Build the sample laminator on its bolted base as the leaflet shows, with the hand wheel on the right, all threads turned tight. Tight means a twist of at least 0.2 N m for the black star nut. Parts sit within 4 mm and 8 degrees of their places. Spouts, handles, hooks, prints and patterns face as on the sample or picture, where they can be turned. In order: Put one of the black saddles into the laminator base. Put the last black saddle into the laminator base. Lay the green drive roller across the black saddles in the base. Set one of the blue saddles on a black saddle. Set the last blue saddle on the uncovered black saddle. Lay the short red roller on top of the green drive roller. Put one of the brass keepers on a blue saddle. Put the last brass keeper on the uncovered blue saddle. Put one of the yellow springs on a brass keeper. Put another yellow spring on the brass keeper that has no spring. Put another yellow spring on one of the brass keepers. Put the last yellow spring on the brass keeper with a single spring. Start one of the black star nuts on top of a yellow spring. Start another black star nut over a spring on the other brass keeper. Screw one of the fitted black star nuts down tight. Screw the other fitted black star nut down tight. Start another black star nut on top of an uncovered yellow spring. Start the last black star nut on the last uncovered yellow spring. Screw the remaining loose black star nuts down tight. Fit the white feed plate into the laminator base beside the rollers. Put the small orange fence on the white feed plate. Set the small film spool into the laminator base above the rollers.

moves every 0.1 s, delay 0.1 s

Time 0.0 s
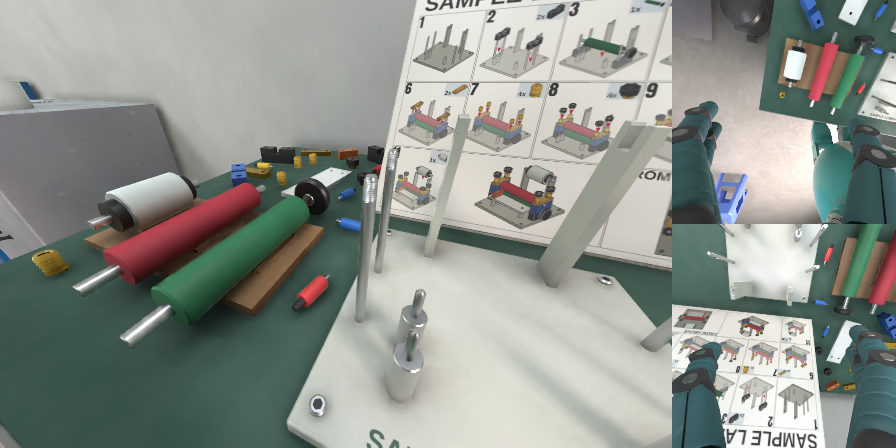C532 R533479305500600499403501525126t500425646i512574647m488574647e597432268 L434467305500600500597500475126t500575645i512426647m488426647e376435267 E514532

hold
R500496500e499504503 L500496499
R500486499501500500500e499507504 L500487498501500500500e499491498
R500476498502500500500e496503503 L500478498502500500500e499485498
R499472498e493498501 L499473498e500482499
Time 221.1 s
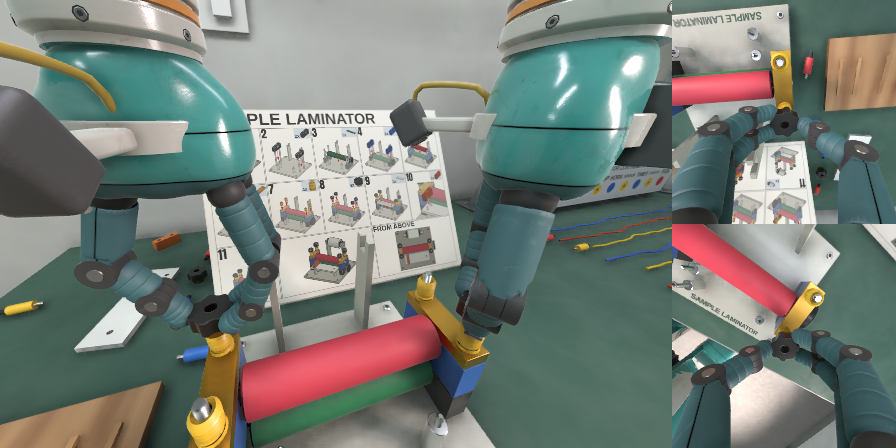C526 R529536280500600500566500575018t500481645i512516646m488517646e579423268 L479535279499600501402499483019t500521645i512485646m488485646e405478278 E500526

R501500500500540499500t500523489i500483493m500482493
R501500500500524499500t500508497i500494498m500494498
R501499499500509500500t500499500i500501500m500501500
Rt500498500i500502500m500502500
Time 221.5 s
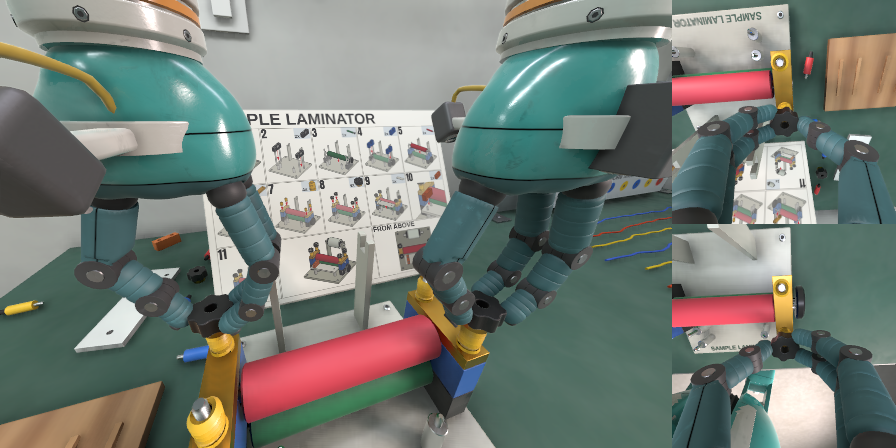C526 R529536280501600500596499528019t500480645i512516646m488517646e575420267 L479535279499600501401499483019t500521645i512485646m488485646e405478278 E500526

Rt500498500i500503500m500503500
R500500499t500497500i500504500m500504500
Rt500495500i500508500m500506500
Lt500476489i500522489m500522489
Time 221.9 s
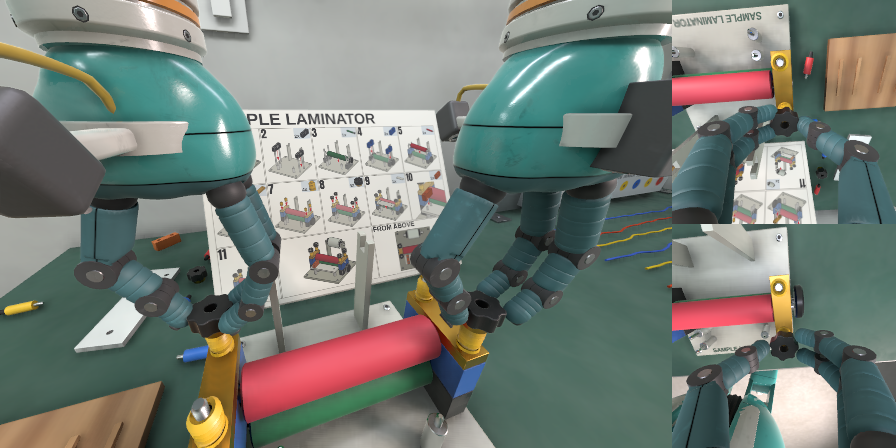C526 R529536280501600500597499526027t500476645i512520646m488521646e575420266 L479535279498600501402499483019t500521645i512485646m488485646e405478278 E500526

R500500500500490500500t500498500 Lt500489496i500511496m500510496
R500500500500475500500i500502500 Lt500501500i500499500m500499500
R500500500500461500500t500501500 Lt500502500i500499500m500499500
R500500499499452500500e512509504 Lt500503500i500498500m500498500
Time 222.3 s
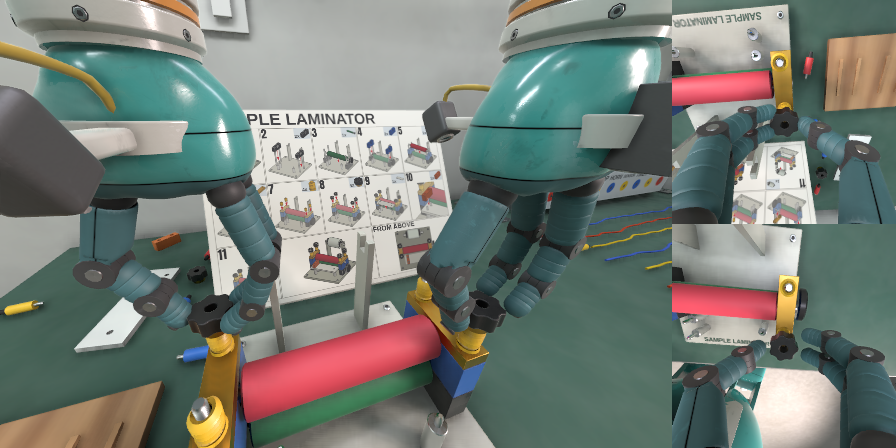C526 R529536280501600500587499549035t500473645i512525646m488525646e577421267 L479535279498600501401499483022t500523645i512484646m488483646e405478278 E500526

R500499500500448500500 Lt500503500i500497500m500497500
R500499500500446500500 Lt500505500i500492500m500492500
R500500500500446500500 Lt500503500i500491500m500491500
R500500500499446501500e510510503 L500500500t500501500i500494500
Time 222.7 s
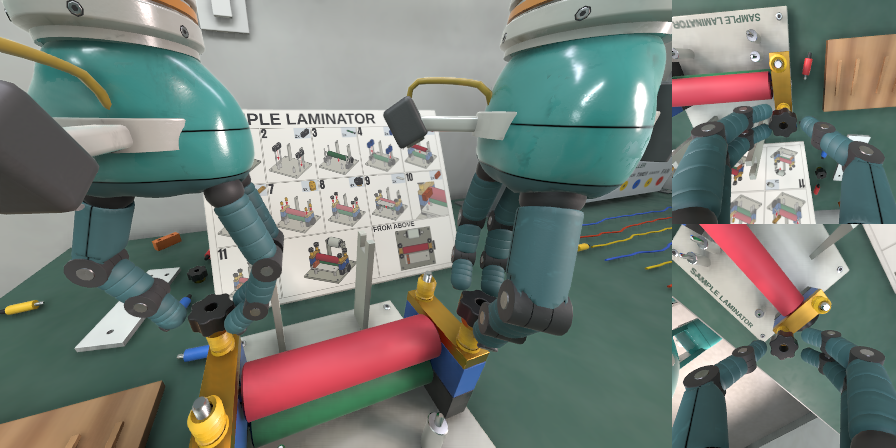C526 R530536280501600500527500596035t500474645i512525646m488525646e582426269 L479535279498600501401498483031t500527645i512478647m488478647e405478278 E500526

R500500500499446501500 Lt500499500i500498500m500497500
R500500500500446500500 Lm500501500
R500500500500445500500e506507502 Lm500501500
R500500500500445500500 Lm500501500
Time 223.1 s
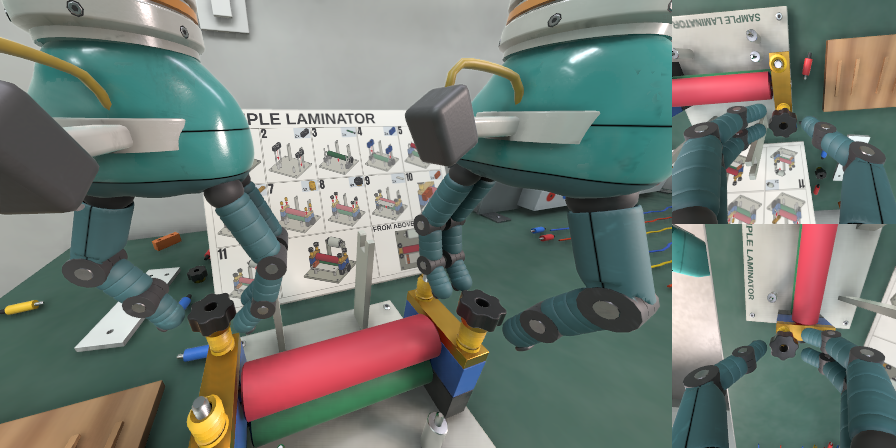C526 R530536280500600499449501586035t500474645i512525646m488525646e587430271 L479535279498600501402498483035t500527645i512474647m488474647e405478278 E500526

R500500500500446500500
R500501500500446500500e506508503
R500500500499446500500
R500499500499446500500e504506502
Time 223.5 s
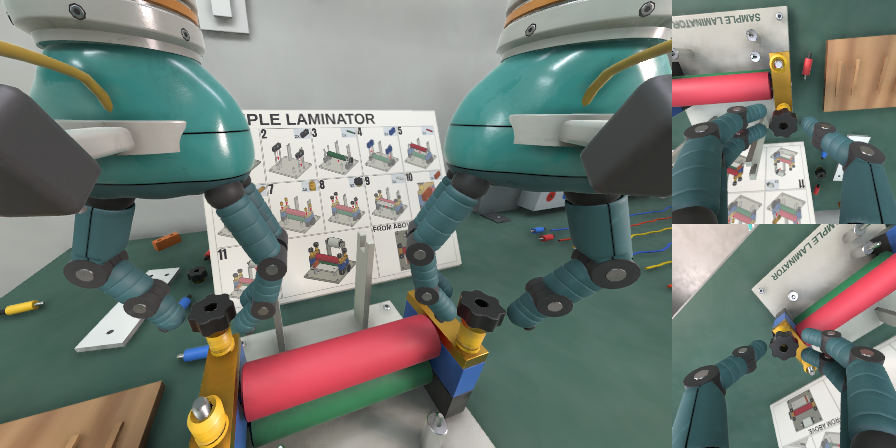C526 R529536280501600499402501522035t500474645i512525646m488525646e589434272 L479535279498600501402498483035t500526645i512475647m488474647e405478278 E500526

R500499501500446501500
R500500500500446501500e504506501
R500500500500446500500
R500500500500445500500
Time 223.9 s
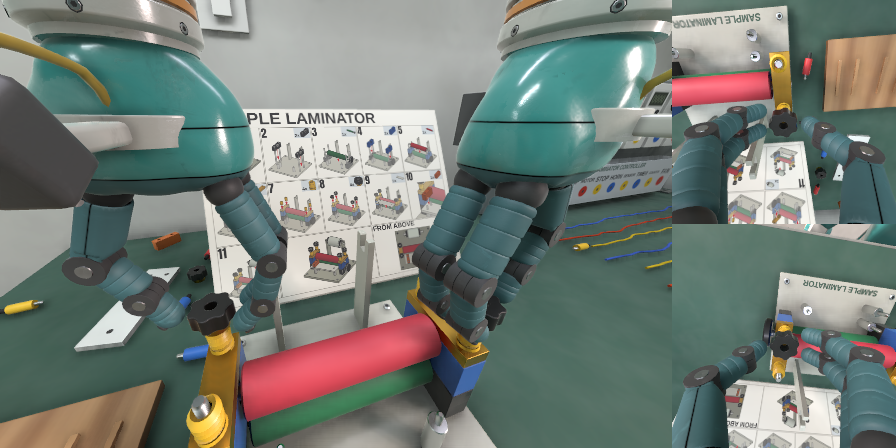C526 R529535280501600499417500444035t500474645i512525646m488525646e591436272 L479534279498600501402498483035t500526645i512475647m488474647e405478278 E500526

R500501500500446500500e502505501
R500500500500446500500
R500499500500446500500
R500501500499446500500e503506502
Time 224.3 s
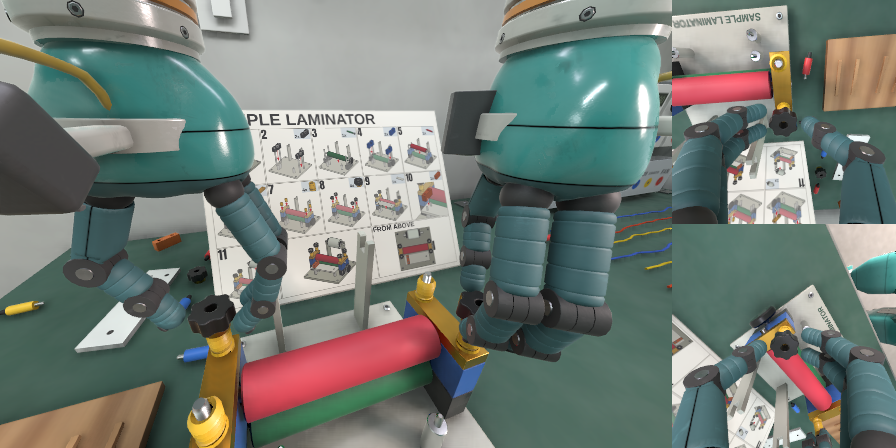C526 R530536280502600499483500401035t500474645i512525646m488525646e592439273 L479535279498600501402498483035t500526645i512475647m488474647e405478278 E500526

R500500500500446500500
R500500500500446500500e502504501
R500499500500450500500
R500500500500456500500t500501500i500499500m500499500e502502500
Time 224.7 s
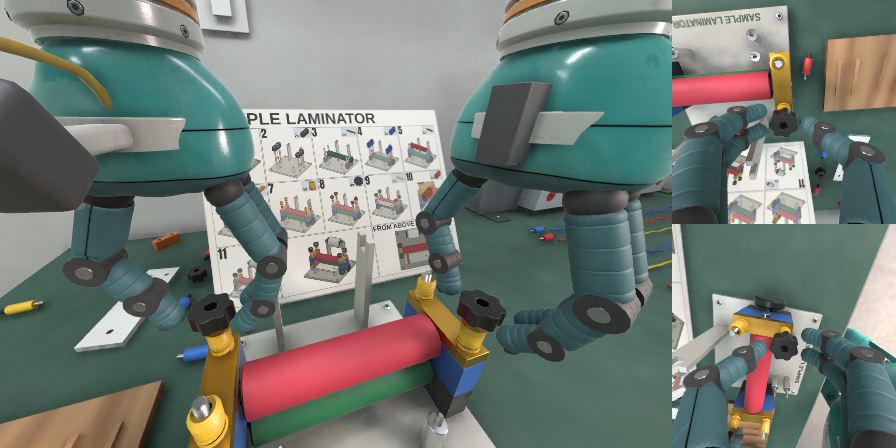C526 R530536280502600500559499420035t500474645i512525646m488525646e594441273 L479535279498600501402498483035t500526645i512475647m488474647e405478278 E500526

R500500500500471500500t500505500i500496500m500496500
R500500500499487500500
Rt500505500i500496500m500496500
Rt500499500i500496500m500496500
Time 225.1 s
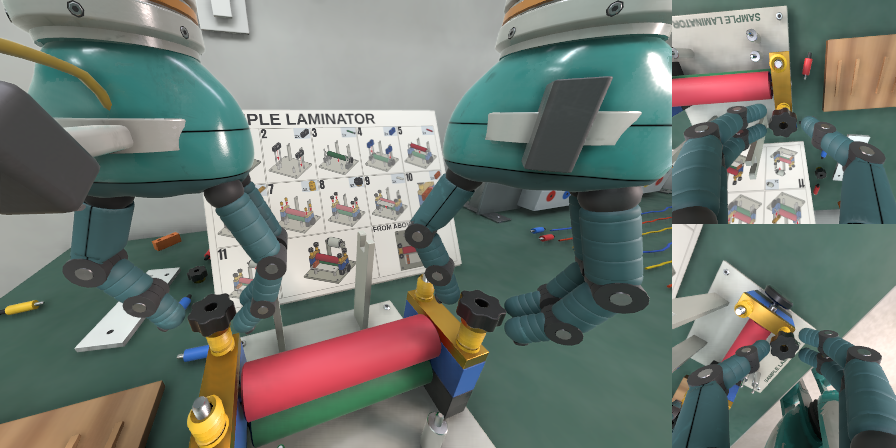C526 R529536280502600499584498446028t500477645i512522646m488522646e594442273 L479535279498600501402498483035t500526645i512475647m488474647e405478278 E500526

Rt500499500i500496500m500496500
Ri500496500m500496500
Ri500496500m500495500
Ri500496500m500500501
Ri500496500m500501500
R500500501t500508498i500495499m500494498 L500500501
Rt500519493i500488495m500485494
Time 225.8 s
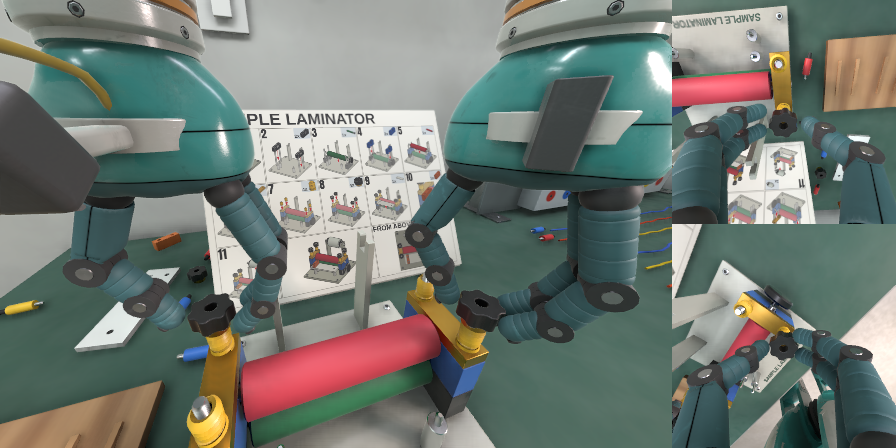C526 R530536280502600499584498445024t500476646i512517647m488519647e594442273 L479535279498600501402498483035t500526645i512475647m488474647e405478278 E500526

Rt500519493i500487495
Rt500520491i500485493m500483493
Rt500520491
R500500500501504500500t500521491i500484493m500482493 L500500500500496500500
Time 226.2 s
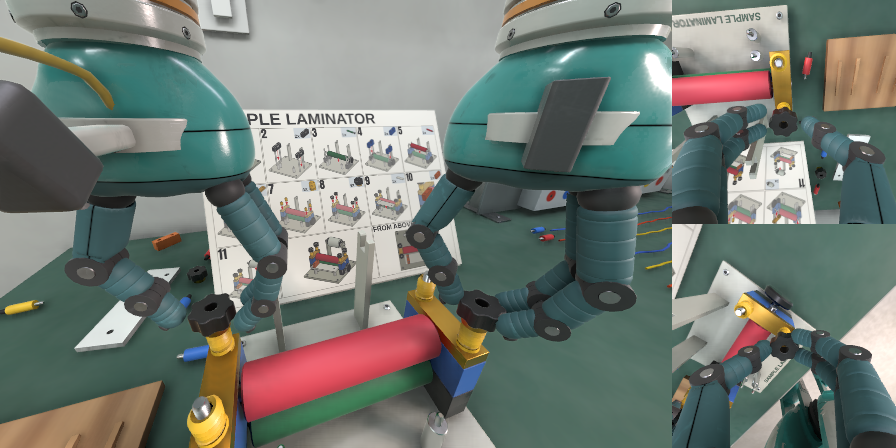C526 R530536280502600499584498445020t500480645i512515646m488517646e594443273 L479535279498600501402498483035t500526645i512475647m488474647e405478278 E500526

R500500500501517500500 L500500500500482500500
R500500500500532500500 L500500500500466500500
R500500500500544500500e498495499 L500500500500452500500
R500500500500551500500 L500500500500445500500
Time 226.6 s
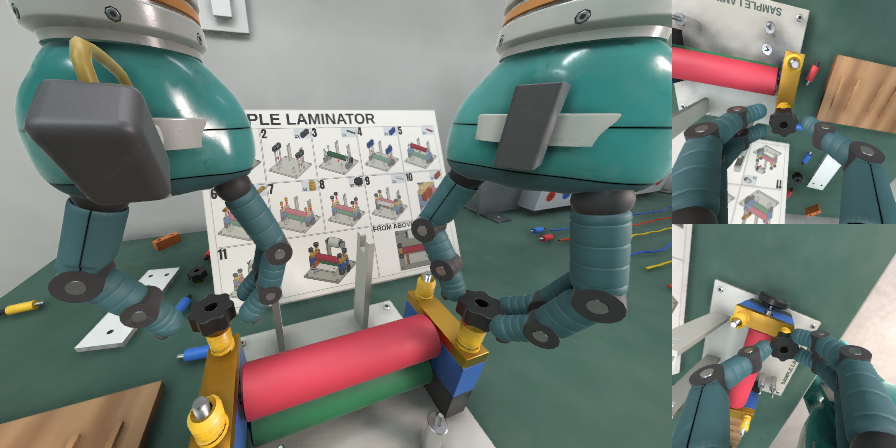C526 R530536280502600499561498421019t500480645i512515646m488517646e594442273 L479535279498600500414498450035t500526645i512475647m488474647e405478278 E500526

R500500501500554500500t500523490i500483493m500480492e497493499 L500500500500442500500e500499500
R499500501500554500500t500526488i500480492m500478491 L500500500500442500500
R499500501500554500500t500528486i500478490m500475489 L500500501500442500500
R499500501501554500500e497494499 L499500501500442500500
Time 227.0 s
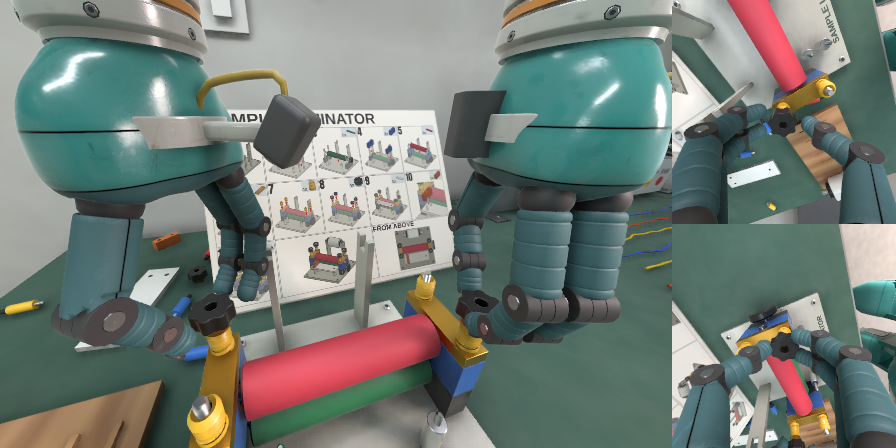C526 R530536280502600498486499401019t500480645i512515646m488517646e593440273 L479535279498600499482499402035t500526645i512475647m488474647e405478278 E500526

R499500501501554499500 L499500500500441500500
R499499501500554499500t500528486i500477489e495494499 L500500500500441500500
R499500502500554500500 L500500500500442500500
R499500502501554500500e496493498 L500500500500444500500
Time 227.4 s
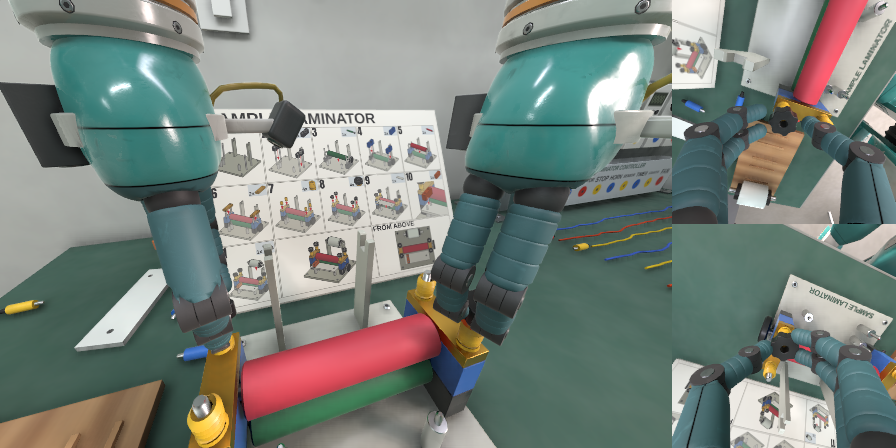C526 R530536280501600498418500442019t500480644i512515646m488517646e592438273 L479534279500600499564499423035t500526645i512475647m488474647e404480278 E500526

R500499502501554500500 L500501500500450500500
R500500502500554499500e494491498 L500500501500460500500t500496500i500505500m500505500
R500500502500554499500 L500500501500477500500
R500500502501554499500 L500500500500492500500t500496500i500505500m500505500
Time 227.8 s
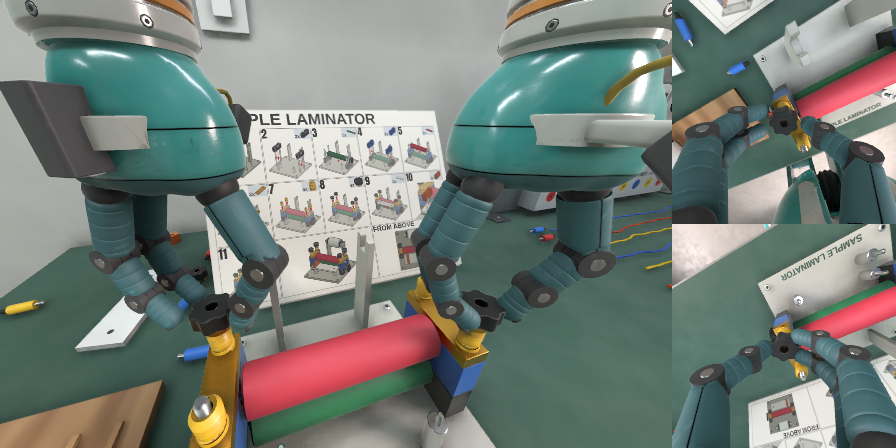C526 R530536280500600498402501519019t500480644i512515646m488517646e590435272 L479535279500600499598499480031t500525645i512476647m488476647e404481277 E500526

R500500502501554500500e494491497 Lt500496500i500505500m500505500
R501500502500554500500 Lt500501500i500505500m500505500
R501500502500554499500e493489497 Li500505500m500505500
R501500502500553499500 L500501501500500500500i500501500m500505500
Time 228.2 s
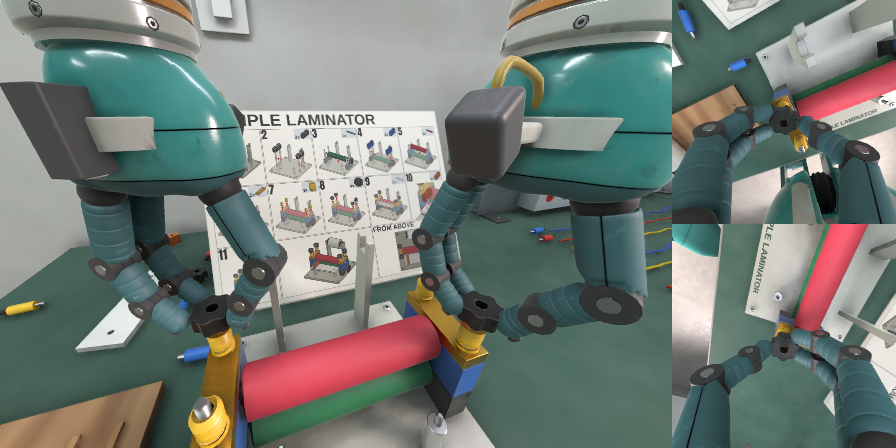C526 R529536280499600499446501584019t500480645i512515646m488517646e588432271 L479535279500600500598499482025t500523645i512481647m488482647e404481277 E500526

R501500502500547499500 Lm500505500
R502500502500537500500 L501500500t500491498i500507498m500506498
R502500502500520500500e496495498 Lt500480493i500516494m500513494
Lt500473488i500522490m500520490
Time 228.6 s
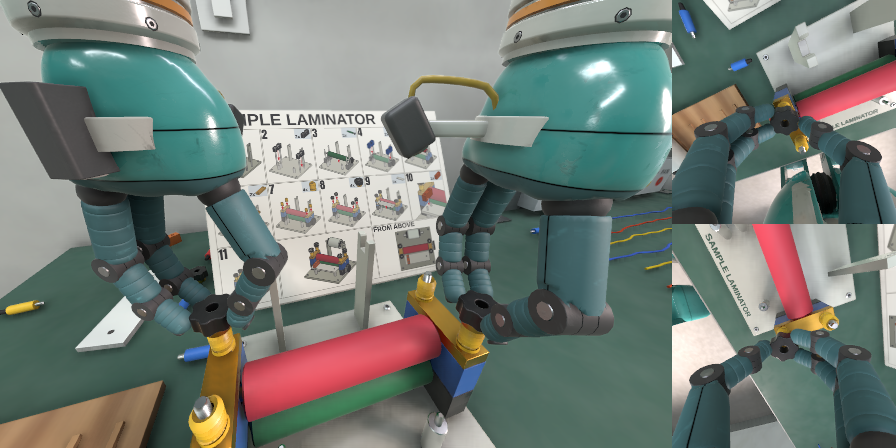C526 R529536280499600499505501600018t500480645i512515645m488516646e585429270 L479535279500600500598500483022t500522645i512483647m488484647e404481277 E500526

Lt500479491i500517493m500516493
R502500501 Lt500478490i500519492m500517492
Lt500475488i500521491m500519491
R502500501500500500500 Lt500472486i500524489m500522490
R502500501500512500500 L500500500500512500500
R501500501500527500500 L500500500500528500500
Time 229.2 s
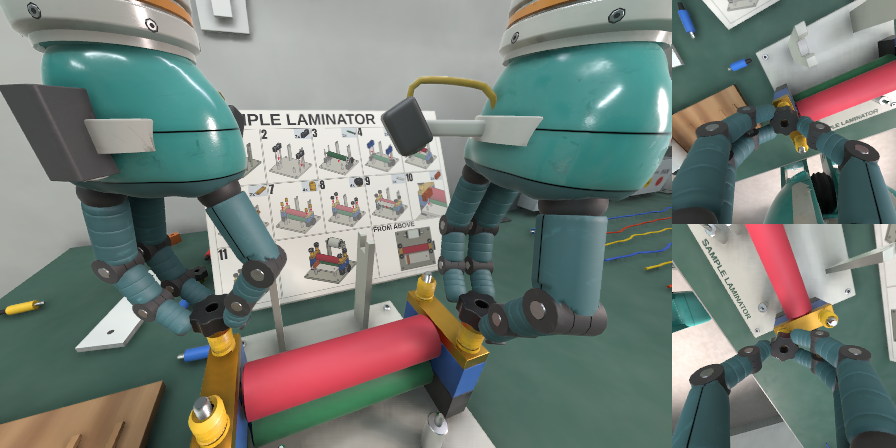C526 R529536280499600499507501600018t500480645i512514645m488516646e584428270 L479535279500600500598500482019t500521644i512484646m488486646e404481277 E500526

R501500501500537499500 L500499500500537500500t500475488i500522490m500519491
R501500500500539500500e491491497 L500499500500539500500t500473486i500524489m500521490
R501500500500528500500 L500500500500528500500t500472486e500495501
R500500500500512500500 L500499500500513500500
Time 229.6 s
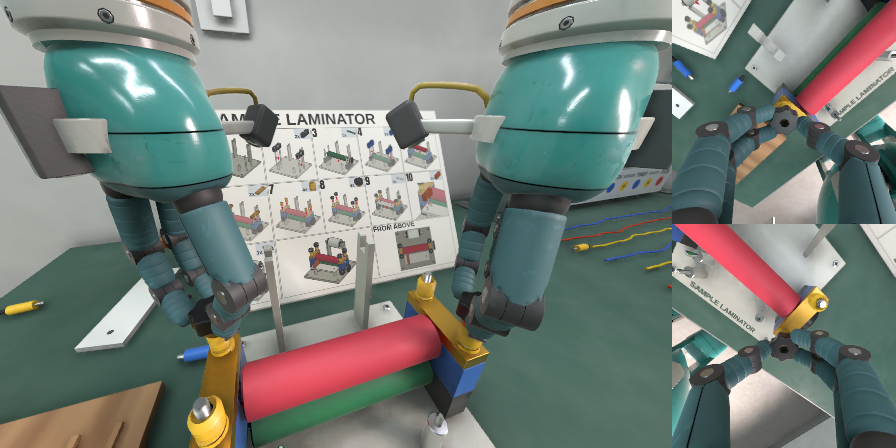C526 R529536280500600500553500585018t500480645i512514645m488516646e582425269 L479535279500600499579500438018t500520644i512484646m488486646e404480277 E500526

Rt500525488i500481491m500479491
Rt500520492i500485494m500483494
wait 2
Rt500521491
L501499499
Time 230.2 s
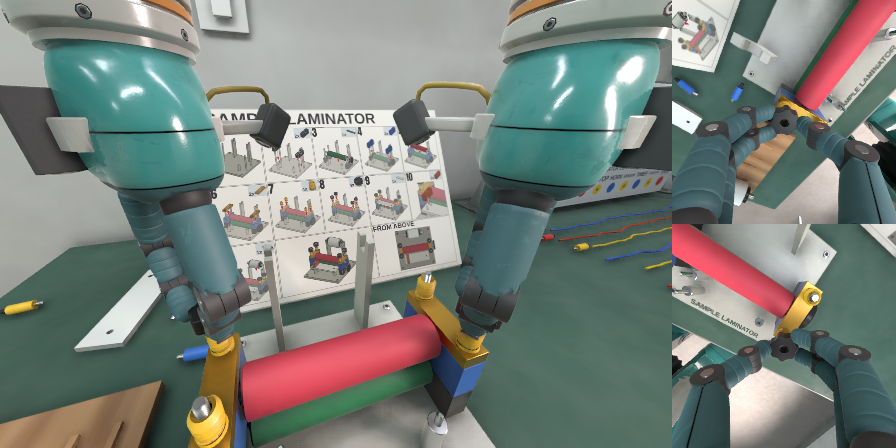C526 R529536280500600500562500579019t500480645i512515646m488517646e580424269 L478535279500600500572500430018t500520644i512483646m488486646e404479277 E500526

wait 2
R500500500500517500500 L500499499499517500500
R500500500500533500500 L500499499499534500500
R500500500500539500500 L500499499499541500500
R500500500500537500500e488491496 L500499499500539500500
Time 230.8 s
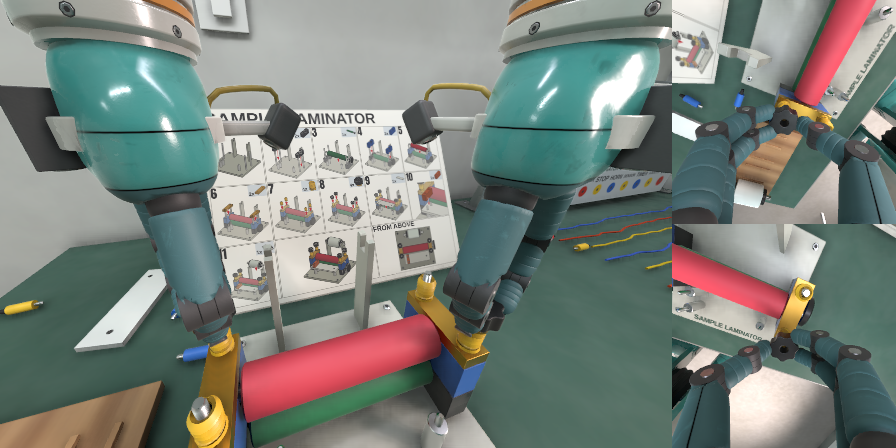C526 R529536280500600500579500561019t500480645i512515646m488517646e579423268 L478535279499600499554500416018t500520644i512483646m488486646e404479277 E500526

R500500500500524500500 L500499499500525499500
hold
L501499499499503500500
Rt500522490i500483493m500481492
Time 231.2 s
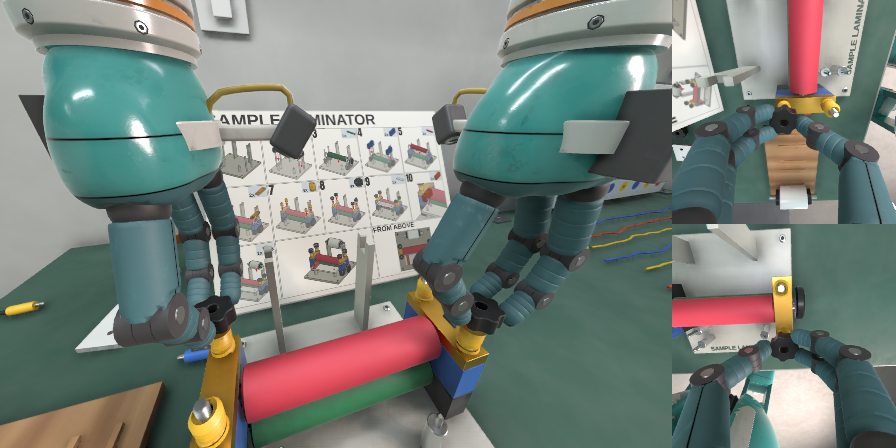C526 R529536280501600500595499530019t500480645i512515646m488517646e576421267 L478535279499600499521499402018t500520644i512483646m488486646e404479277 E500526

Rt500521491i500485493m500482493
Rt500516494i500488495m500486495 Lt500479491i500520492m500515494
Rt500505499i500496499m500495499 Lt500493498i500507498m500505498
Rt500499500i500501500m500501500 Lt500501500i500499500m500499500
Rt500498500i500502500m500502500 Lt500502500i500498500m500498500
Rt500497500i500503500m500503500 Lt500503500i500498500m500497500
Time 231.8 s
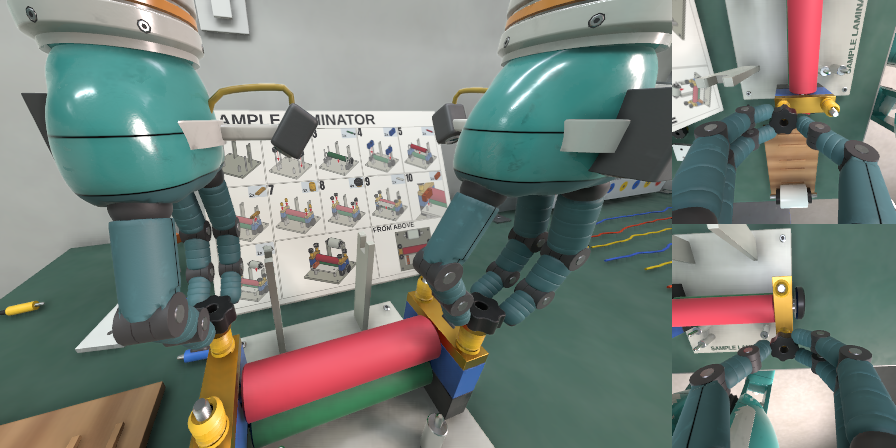C526 R529536280500600500595499530021t500479645i512516646m488518647e576421267 L478535279499600499521499402021t500521645i512481647m488485646e404479277 E500526

Rt500496500i500504500m500504500 L501499499t500504500i500497500m500496500
Rt500496500i500508500m500507500 Lt500505500i500495499m500491500
Rt500498500i500508500 Lt500502501i500495499m500490500
Ri500505500m500503500 Li500497500m500490500
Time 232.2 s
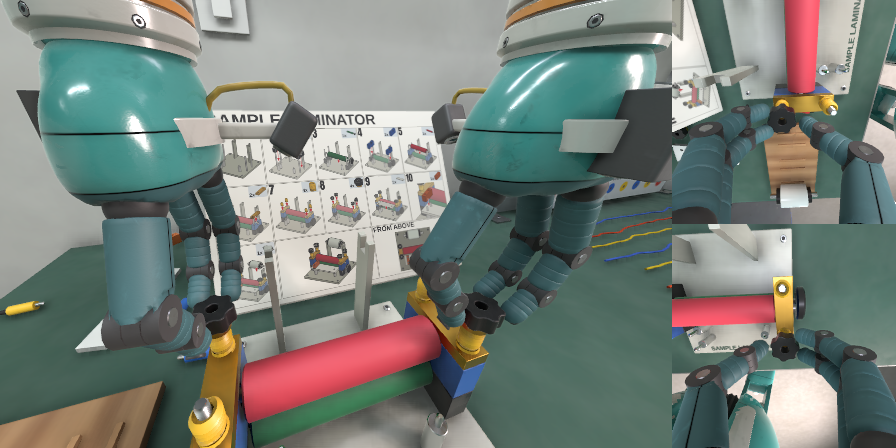C526 R529536280500600500595500530030t500475645i512520646m488522647e576421267 L478535278499600499520499402029t500525645i512477647m488481646e404479277 E500526

Lt500500501i500499500m500497500
hold
Lm500502500
hold
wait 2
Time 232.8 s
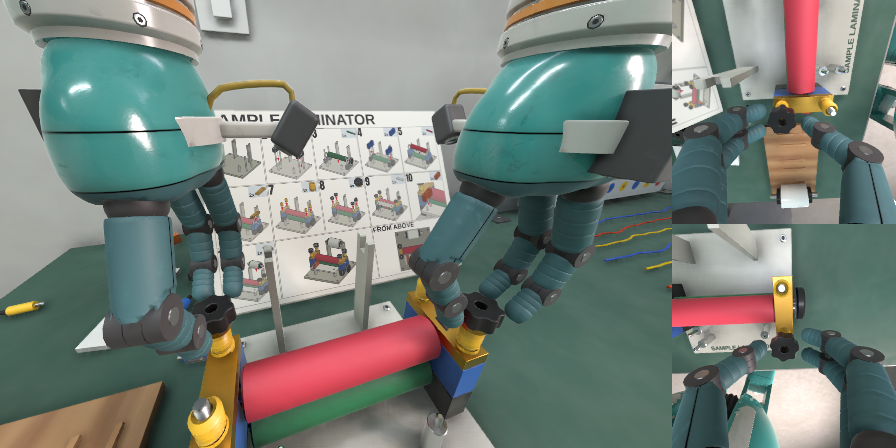C526 R529536280500600500595500530035t500474645i512525646m488526647e576421267 L478535278499600498519499402035t500526646i512474646m488474646e404479277 E500526

hold
L500501500
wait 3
R500500500500485500500
R500500500500468500500
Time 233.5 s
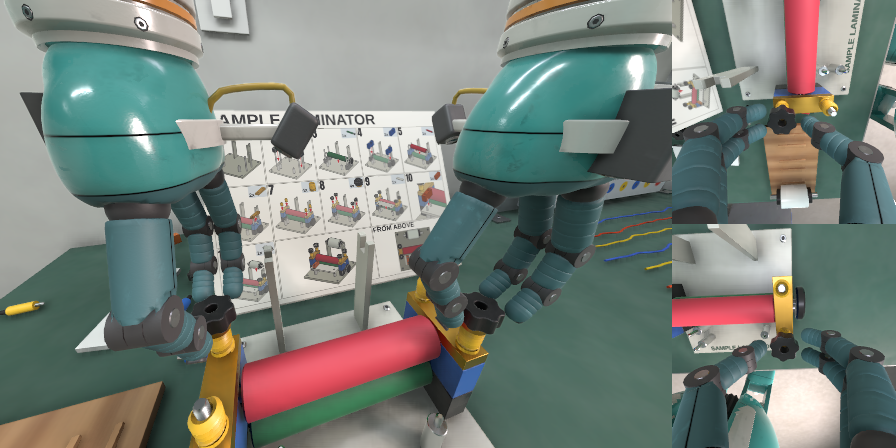C526 R529536280500600500595500530035t500474645i512525646m488526647e576421267 L478535278499600498520499402035t500526646i512474646m488475646e404479277 E500526

R501500500500455501500
R501499500500447501500e515510503
R500499500500443500500
R500500500500442500500 L499500500
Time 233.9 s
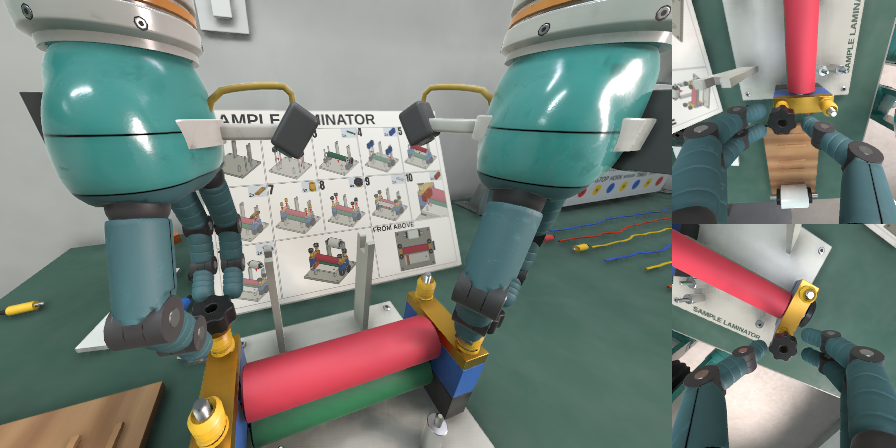C526 R529536280499600500560501580035t500474645i512525646m488526647e582425268 L479535278499600498519499402035t500526646i512474646m488475646e404479277 E500526

R500499501500442501500e512512503
R500500501499442500500
R500500500499443500500e507510503
R500500500500443501500
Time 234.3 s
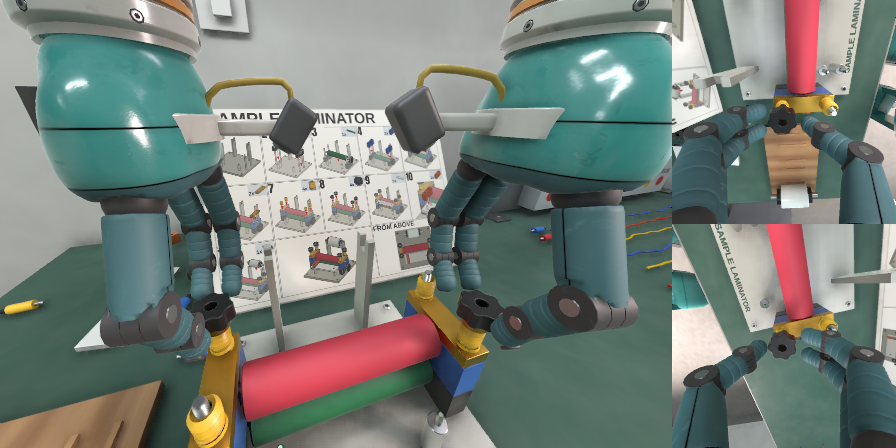C526 R529535280499600498478501597035t500474645i512525646m488526647e586430270 L478534279499600499519499402035t500526646i512474646m488475646e404479278 E500526

R500500500500442501500e505507502
R500502500500443500500
R499500500500449500500
R500499500500458500500t500504500i500497500m500495500
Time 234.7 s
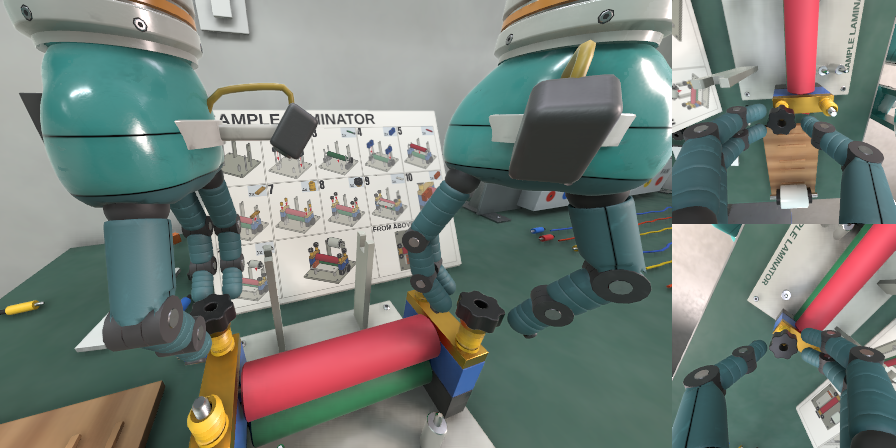C526 R529536280500600497412501547035t500474645i512525646m488526647e589434272 L478535278499600498519499402035t500526646i512474646m488475646e404479277 E500526

R500500500500475500500t500505500i500496500
R500500500500490500500m500494499
Rt500505500i500496500m500494499
Rt500499500i500496500m500495500
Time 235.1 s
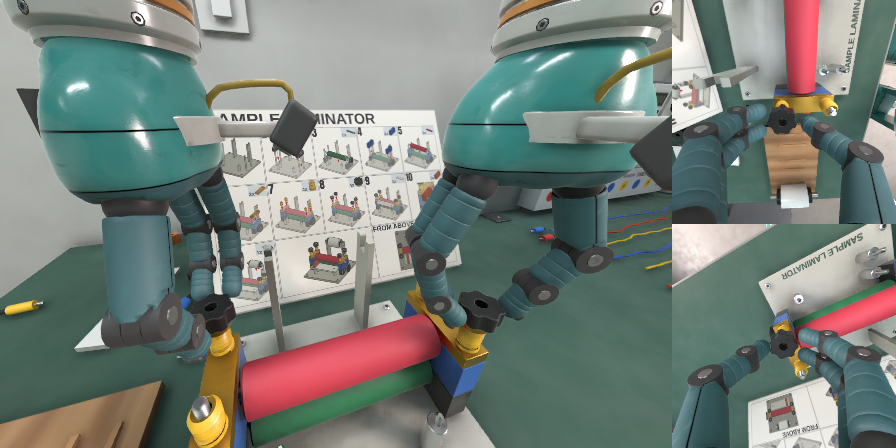C526 R529536280501600497400501508027t500477645i512522646m488521647e590436272 L478535279499600499519499402035t500526646i512474646m488475646e404479277 E500526

Rt500499500i500496500m500496500
Ri500496500m500496500
R500500500500503500500i500496500m500499500
R500500500500515500500t500502499i500501500e498496499
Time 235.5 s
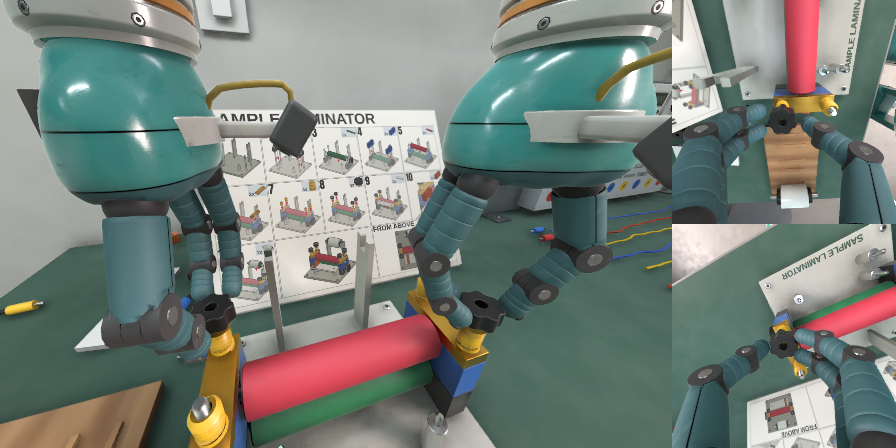C526 R529536280501600497400501508024t500476646i512519646m488517647e590436272 L478535278499600499519499402035t500526646i512474646m488475646e404479277 E500526

R501500500500529500500t500514495i500492497m500491497
R501500500500541500500t500524490i500484494m500483493e497493497
R500500500500550500500i500484494m500483493
R499500500500554500500t500522491i500483494m500482493e496491497
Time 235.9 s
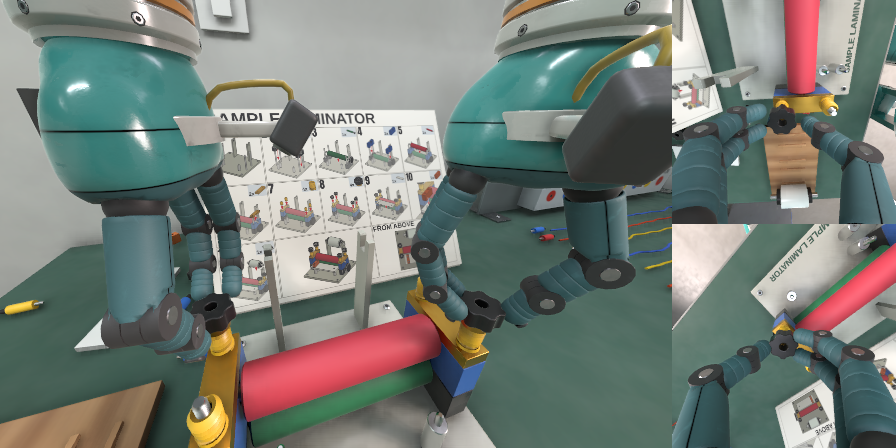C526 R530536280500600497411501545020t500479645i512517646m488516646e589434272 L478535278499600499519499402035t500526646i512474646m488475646e404479277 E500526

R500500501500553501500
R500499501500548501500t500524489i500483493m500481492e496491496
R499500500500540500500t500527487i500481491m500479490
R499500500500523500500t500530485i500478490m500477489
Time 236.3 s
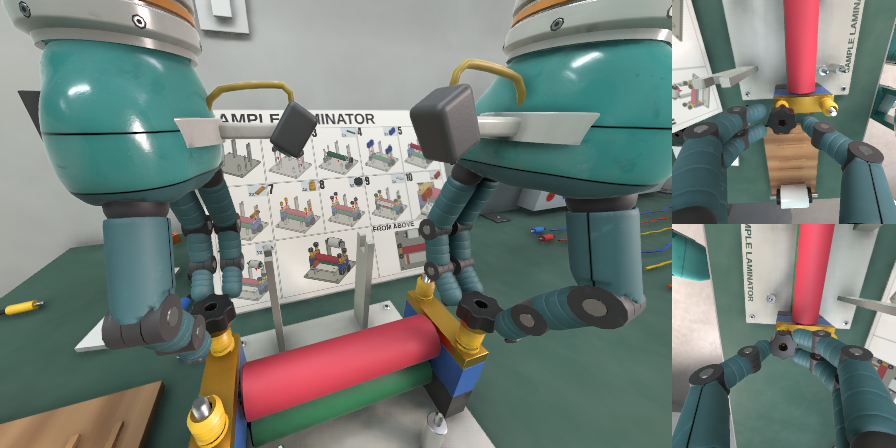C526 R530536280498600498467501594019t500479645i512516646m488515646e588431270 L478535278499600498519499402035t500526646i512474646m488475646e404479277 E500526

R499499501500508500500
hold
hold
R499499500500509500500
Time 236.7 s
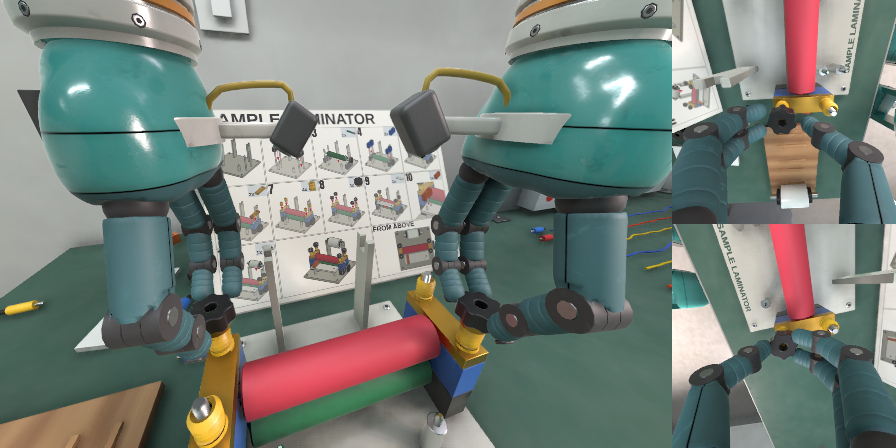C526 R530536280498600499487501599019t500479645i512516646m488515646e587429270 L478535278499600499519499402035t500526646i512474646m488475646e404479277 E500526

R499499500500517500500
R499500500500520500500
R499499500500519501500
R499499500500512501500
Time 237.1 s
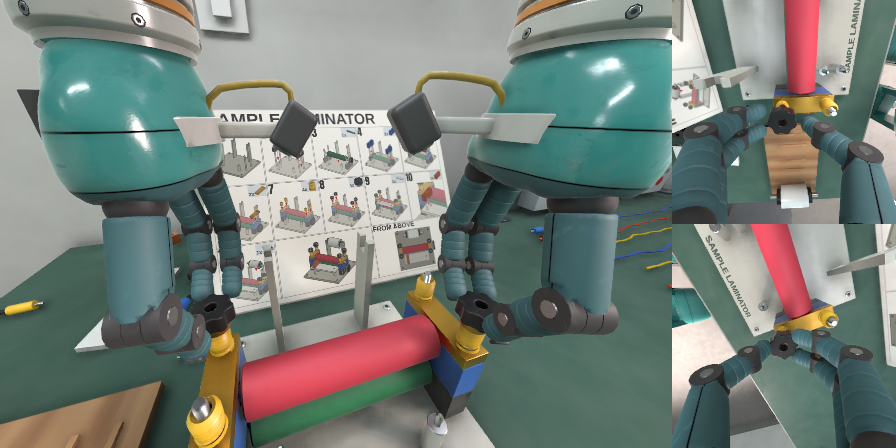C526 R530536280498600499507501600019t500480645i512516646m488515646e586429270 L478535278499600499519499402035t500526646i512474646m488475646e404479277 E500526

hold
hold
R499499501500516500500e494494498
R499499500500532500500
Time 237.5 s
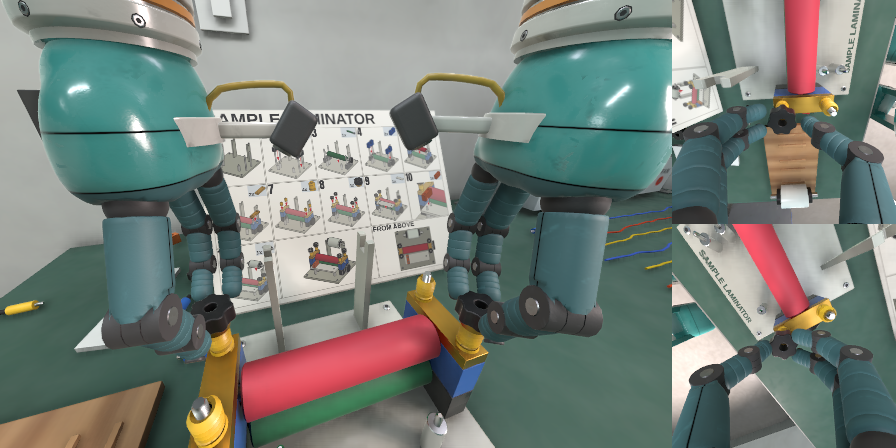C526 R530536280497600500517501599019t500480645i512516646m488515646e586428269 L478535278499600499519499402035t500526646i512474646m488475646e404479277 E500526

R499499500500538500500
R499500500500536500500
R499499501500523500500
R499499501500510500500
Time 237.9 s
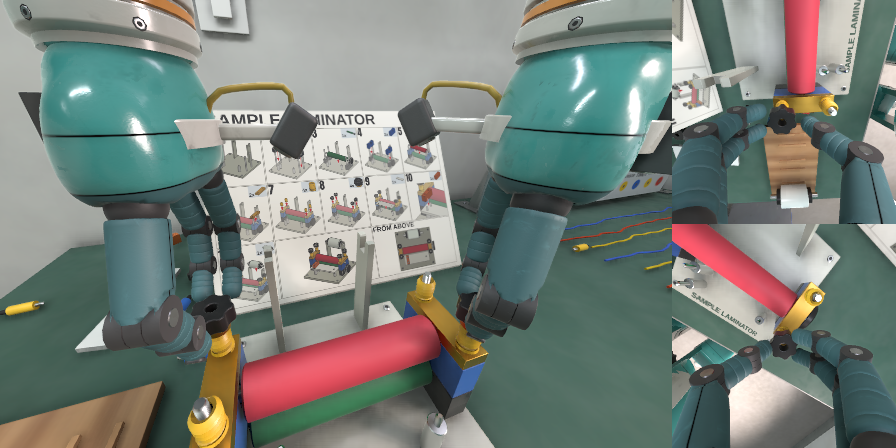C526 R530536280498600501561500579019t500480645i512516646m488515646e583425268 L478535278499600498520499402035t500526646i512474646m488475646e404479277 E500526

hold
hold
R500499501500509500500e495495498
R500499501500518500500
